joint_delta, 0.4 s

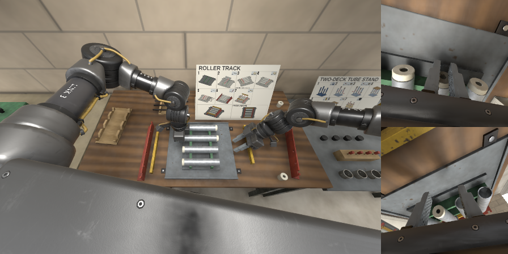R joints 83 41 -115 105 -38 13 63, 435 -155 64, -18 55 -81, -98 -5 19, 48. L joints 85 16 -112 109 -70 -13 102, 428 119 49, 0 0 -100, 98 17 0, 16. Torso joints 820. Base. Head 10 57. Camera 119 12 662, 53 10 -84, 18 -98 0

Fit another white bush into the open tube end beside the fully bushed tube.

R565487458550380464634500 B500500500
